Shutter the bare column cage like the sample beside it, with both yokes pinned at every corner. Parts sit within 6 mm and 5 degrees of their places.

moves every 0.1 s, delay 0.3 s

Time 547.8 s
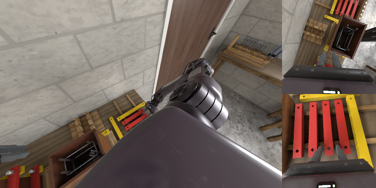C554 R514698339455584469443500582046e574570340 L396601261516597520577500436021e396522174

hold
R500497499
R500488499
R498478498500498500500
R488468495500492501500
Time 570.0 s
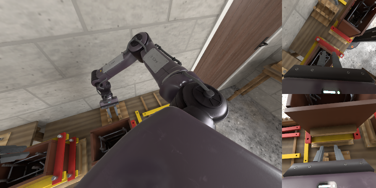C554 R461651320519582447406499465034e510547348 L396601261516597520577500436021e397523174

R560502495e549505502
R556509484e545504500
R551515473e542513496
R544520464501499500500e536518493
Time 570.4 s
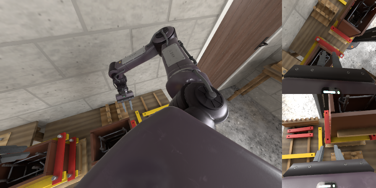C554 R486646326520582447407499464034e534545353 L396602261516597520577500436021e397523174

R539524459e530521492
R534525456501500500500e524520492
R530526454501501500500
R527526452502501501500
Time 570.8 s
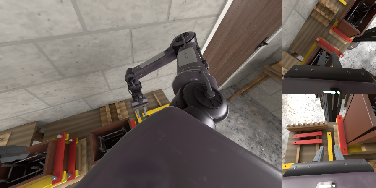C554 R509652315520583447407500463034e554549351 L396601261516597520577500436021e396522174

R525526451e503519496
R523526452
R521524455501501501500e496523496
R517519464e497521495
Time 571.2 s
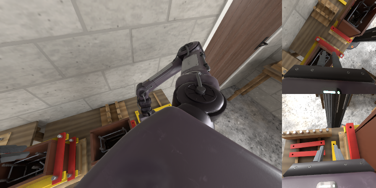C554 R522664296520584449407500464034e562557349 L396601261516597520577500436021e396523174

R512513474501500501500
R507509484
R504505489
R503503494
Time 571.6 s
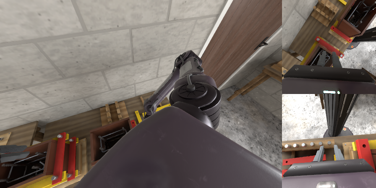C553 R531674277519584450407500464034e561567347 L396601262516597520577500436021e396522174

hold
hold
hold
hold
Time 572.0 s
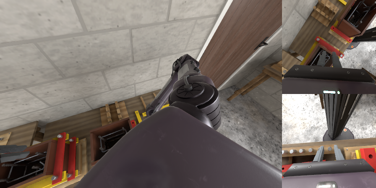C553 R533677271519585450407500464034e560570347 L395601262516597520577500436021e396523174

hold
hold
hold
R499500499
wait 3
R499509499
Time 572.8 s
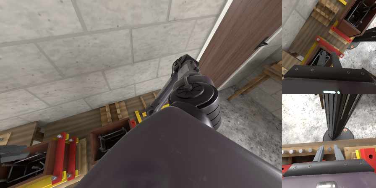C553 R533677271519585450407499464034e559570347 L395601262516597520577500436021e396523174

R499518498501501499500
R499518498
R499516499
R501513499
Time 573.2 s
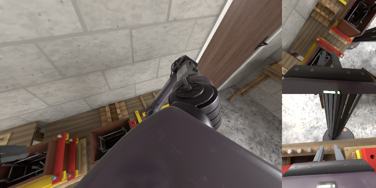C553 R533680271519585450407500464034e558571347 L395601262516597520577500436021e396523174

R501509499
R501504499
hold
hold
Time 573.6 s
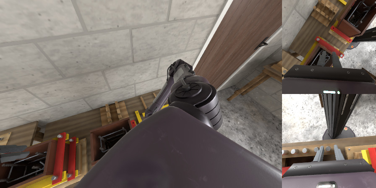C554 R532687271519585451406501465034e555576346 L396601262516597520577500436021e396523174

R501500500500500500466
hold
hold
hold
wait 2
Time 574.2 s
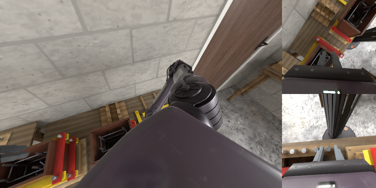C553 R533688271519585451406501465030e554576346 L396601262516597520577500436021e396523174

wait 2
R499488499500500501500
R499477499
R499473498499500501500
R499472499
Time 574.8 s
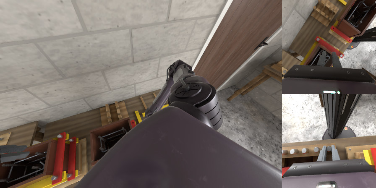C553 R533688271519585451406501465017e554576346 L395601262516597520577500436021e396523174

R498470501
R496468506500499501500e512479502
R489465521500498500500
R481463535500498499500
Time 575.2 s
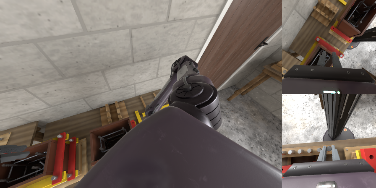C554 R532677271519585450406500465017e559570347 L395601262516597520577500436021e396523174

R476461544500497499500
R473458548499496500500
R472455547499497500500
R472454542500498499500
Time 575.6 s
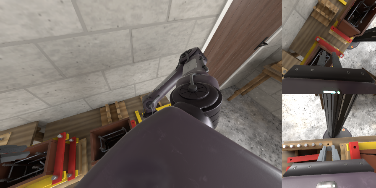C553 R527662280519585451407499463017e565561347 L395601262516597520577500436021e396523175

R477459531500498499500
R481466521
R483470516500499500500e486485506 Le500499502
R482469516e482475506
